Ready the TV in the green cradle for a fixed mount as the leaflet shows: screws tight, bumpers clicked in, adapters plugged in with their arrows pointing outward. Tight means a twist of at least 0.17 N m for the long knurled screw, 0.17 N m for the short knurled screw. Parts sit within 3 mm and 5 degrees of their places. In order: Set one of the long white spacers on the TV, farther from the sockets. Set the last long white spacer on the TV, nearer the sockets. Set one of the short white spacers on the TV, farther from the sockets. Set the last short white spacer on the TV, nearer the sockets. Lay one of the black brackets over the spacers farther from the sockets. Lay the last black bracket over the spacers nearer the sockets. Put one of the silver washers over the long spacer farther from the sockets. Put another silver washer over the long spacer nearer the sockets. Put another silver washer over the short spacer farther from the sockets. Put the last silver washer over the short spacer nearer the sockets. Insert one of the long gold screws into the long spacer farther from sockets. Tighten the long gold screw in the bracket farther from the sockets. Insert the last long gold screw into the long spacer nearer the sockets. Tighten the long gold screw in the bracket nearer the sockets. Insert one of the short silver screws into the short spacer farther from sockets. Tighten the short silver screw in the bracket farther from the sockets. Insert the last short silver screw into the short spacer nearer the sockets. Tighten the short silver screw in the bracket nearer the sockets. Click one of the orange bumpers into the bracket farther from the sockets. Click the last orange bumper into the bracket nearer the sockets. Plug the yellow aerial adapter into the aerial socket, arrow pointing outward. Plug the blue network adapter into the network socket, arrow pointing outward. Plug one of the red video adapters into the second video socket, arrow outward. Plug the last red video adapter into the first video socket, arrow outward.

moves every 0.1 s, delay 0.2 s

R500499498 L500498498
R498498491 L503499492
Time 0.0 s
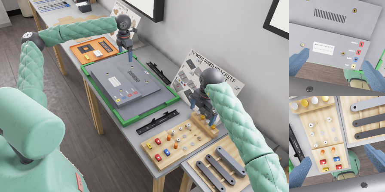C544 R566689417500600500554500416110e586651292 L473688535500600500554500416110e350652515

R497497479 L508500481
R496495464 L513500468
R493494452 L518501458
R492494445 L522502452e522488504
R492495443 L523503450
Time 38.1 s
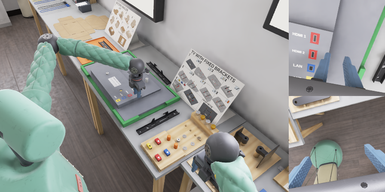C544 R554682334500600500554500416110e566658213 L495730489499600500554500416027e374656520

L534499458e555492500
L535499458500500499500e555491498
L535499459e557492495
L534499460e556495493
L534498459e557494490
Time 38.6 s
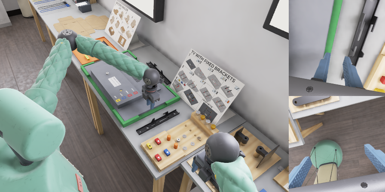C544 R554682334500600500554500416110e566657212 L512730469500600500554500416027e397651520

L533498459
L534498460
L535499459e557499483
L534500459e555498481
L534501459e554500479
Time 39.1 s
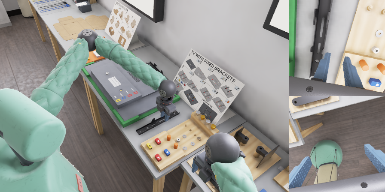C544 R554682334500600500554500416110e566657212 L533730444500600500554500416027e431647512

L530509464e550507479
L523522471e541515483
L515528481e530519488
L507526491e519518493
L501516499
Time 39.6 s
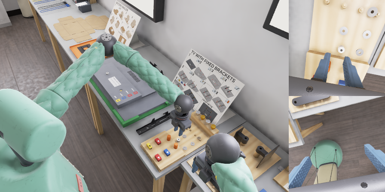C544 R554682334500600500554500416110e567657213 L548739426500600500554500416027e453650503

L499506500
hold
hold
hold
hold
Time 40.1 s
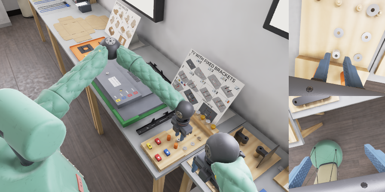C544 R554682334500600500554500416110e566657212 L549744426500600500554500416027e455653503

hold
L497499502
L497499502
hold
hold
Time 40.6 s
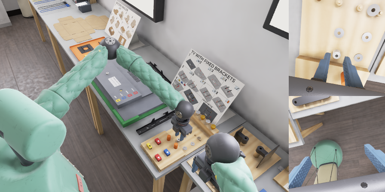C544 R554682334500600500554500416110e566657213 L548744426500600500554500416027e454653503

L499506500
L498513499
L498514499
L499511500
L499505500
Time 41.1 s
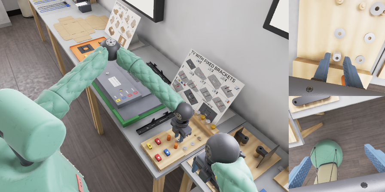C544 R554682334500600500554500416110e566657212 L548748426500600500554500416027e455655503

L498501500
hold
L499499500500500500482
L499498500
hold
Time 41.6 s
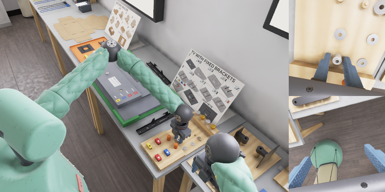C544 R554682334500600500554500416110e566657213 L548750426500600500554500416027e455657503

hold
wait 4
L499487500e501495499
L498474501e500488498
L495461504e493483501
L489455510e484480505
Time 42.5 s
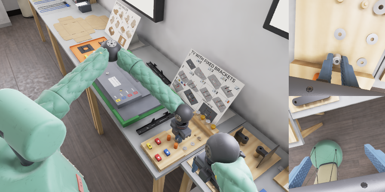C544 R554682334500600500554500416110e566657213 L548748426500600500554500416017e455655503

L479463521
L469476531
L463489537
L462497539e456504517
L462500539e454505516
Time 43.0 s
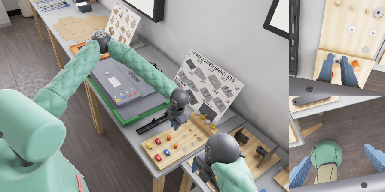C544 R554682334500600500554500416110e567657213 L540730434500600500554500416017e441646508

L461499539e452506514
L462498538e452507512
L461498539e451508510
L461499538e451509508
L462499539e451510506
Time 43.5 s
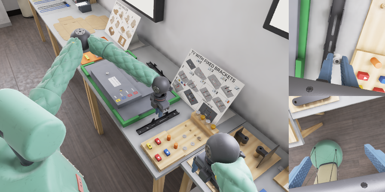C544 R554682334500600500554500416110e566657212 L520729456500600500554500416017e412649518

L461499540e449511504
L462499538e453509501
L462499538
L462499538
L462499538
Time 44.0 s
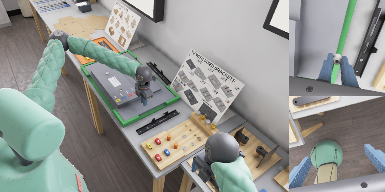C544 R554682334500600500554500416110e566657212 L499729477500600500554500416017e382653521

L462499538e458510493
L462498538
L462498538
L463499537
L466500533
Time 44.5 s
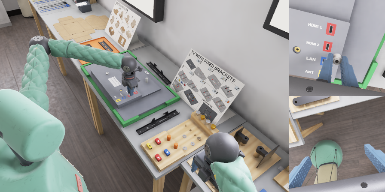C544 R554682334500600500554500416110e566658213 L479729499500600500554500416017e354661517

L476503523
L486507514e492500497
L495505505e502497501
hold
L499499498
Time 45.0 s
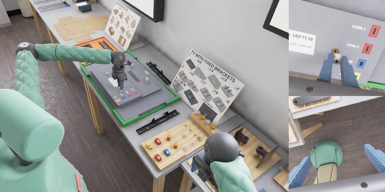C544 R554682334500600500554500416110e566658213 L464732514500600500554500416017e338667513

hold
hold
hold
L500498498
L501498497
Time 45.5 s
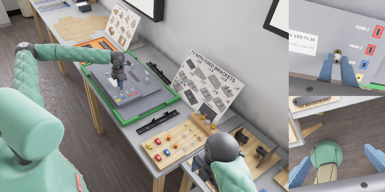C544 R554682334500600500554500416110e566657212 L464732515500600500554500416017e337667512

L501497497
hold
hold
L499500499
L499506499
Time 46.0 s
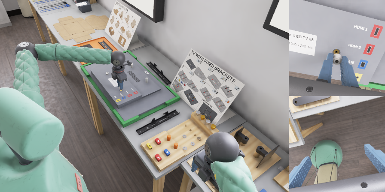C544 R554682334500600500554500416110e566657212 L464732514500600500554500416017e338667513

L500511500
L500510500
L500507499
L499505498
L499504499
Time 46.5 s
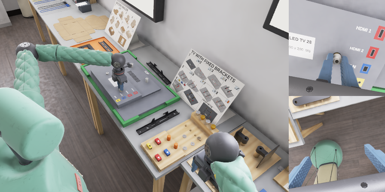C544 R554682334500600500554500416110e566657212 L464736515500600500554500416017e338667513

hold
L500499499
hold
hold
L500499499500500500510
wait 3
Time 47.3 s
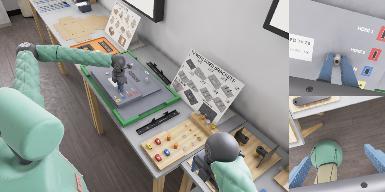C544 R554682334500600500554500416110e566657212 L464738515500600500554500416017e339668513

hold
hold
L499491499
L498480500
L496476503500496500500
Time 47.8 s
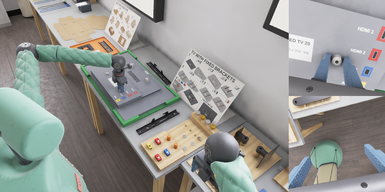C544 R554682334500600500554500416110e566657212 L464738515500600500554500416027e339668513

L494481508500490500500
L491488512500485500500
L490494514500482500500
L489497516500481500500
L488498516500481500500
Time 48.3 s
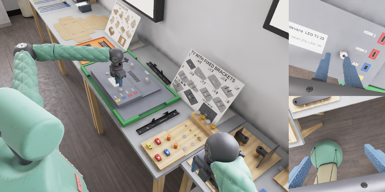C544 R554682334500600500554500416110e566657212 L461730519500600500567500426027e335668512

L488498516501481500500
L488498516501481500500
L488498516500481500500
L488498516500481500500
L489498516500482500500
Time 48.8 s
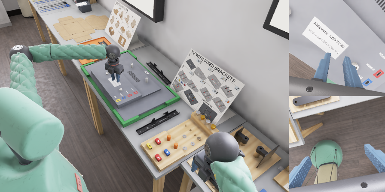C544 R554682334500600500554500416110e566657212 L455729528500600500589500454027e330669509

L489498516500482500500
L489498516500481500500
L488499516501481500500
L488499516501482500500
L488498516500482500500
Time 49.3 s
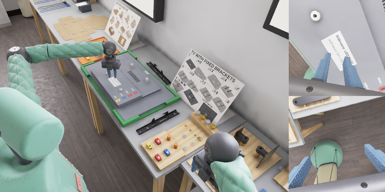C544 R554682334500600500554500416110e566657212 L448730539500600500600500492027e326671507

L489498516500481500500
L489498516500481500500
L488498516500481501500
L488498516500482501500
L488498516501482500500
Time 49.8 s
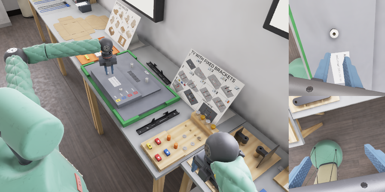C544 R554682334500600500554500416110e566657212 L443730548500600499597500524027e323672506

L489498514501482500500
L492501511500486500500
L495505507500491500500
L497505503501496500500
hold
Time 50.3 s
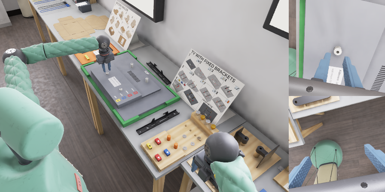C544 R554682334500600500554500416110e566657212 L438731556500600499585500552027e322672505

L499499499500500500500
hold
L500498499
L505494500
L512489502
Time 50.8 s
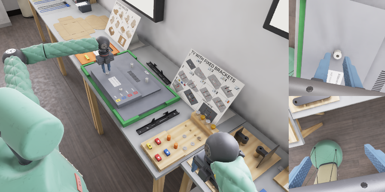C544 R554682334500600500554500416110e566657212 L437732557500600500584500554027e322673505

L525488505
L539493508500501500500
L548497511
L550499512501501500500
L551498512501501500513e555488519
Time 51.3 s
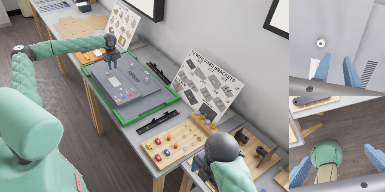C544 R554682334500600500554500416110e566657212 L451729560500600499585501553027e332670510

L551497511
L552496511501501499500
L552498512
L551498512500501500500e561494510
L552498512500501500500e562493507
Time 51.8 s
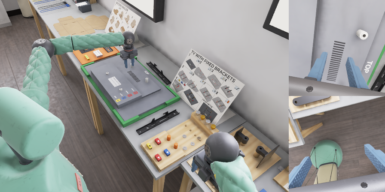C544 R554682334500600500554500416110e566657212 L479729567500600500586500552040e359665519

L551497512501501499500e562497505
L552497512501501499500e564498502
L552499512501501500500
L551501512501501500500
L545510510
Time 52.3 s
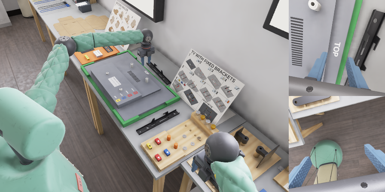C544 R554682334500600500554500416110e566657212 L508729574500600499586500550040e389662522

L536523508501501499500
L522530505e540515494
L509526502
L502515500
L499505499
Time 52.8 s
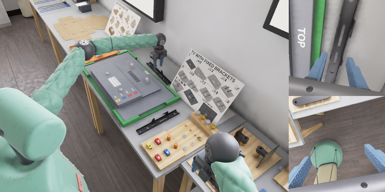C544 R554682334500600500554500416110e566657212 L527740578500600500587500549040e415666519

L499499499500500500500
hold
hold
hold
hold
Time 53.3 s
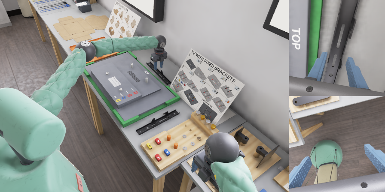C544 R554682334500600500554500416110e566657212 L528743578500600500587500549040e416668519

L498499500
hold
hold
hold
L499505498
L500512498500501500500
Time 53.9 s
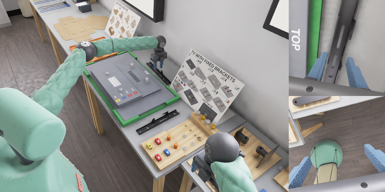C544 R554682334500600500554500416110e566657212 L527743579500600500587500549040e416668519

L500515499
L500514499
L499513499
L499510499
L499505499
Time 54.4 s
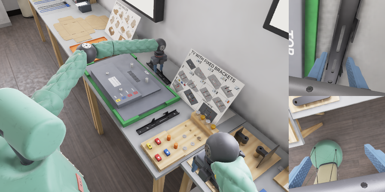C544 R554682334500600500554500416110e566657212 L528750579500600500588500548040e417671519

hold
hold
L499497499500500500482
hold
hold
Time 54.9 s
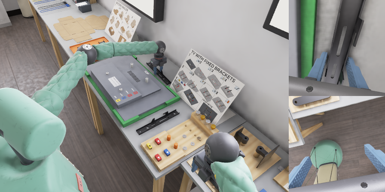C544 R554682334500600500554500416110e566657212 L527753579500600500588500548040e417673519

hold
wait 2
L500486499
L499472499e508491498
L497458498e504485499
L494449497e500481499
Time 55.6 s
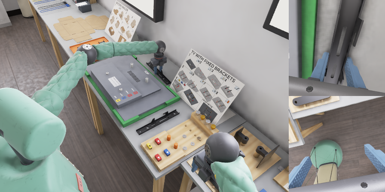C544 R554682334500600500554500416110e566657212 L527752579500600500588500548034e417673519

L487455497500504500500
L480465496500509500500
L477478496500514500500
L476486496500517500500
L474493495500518500500
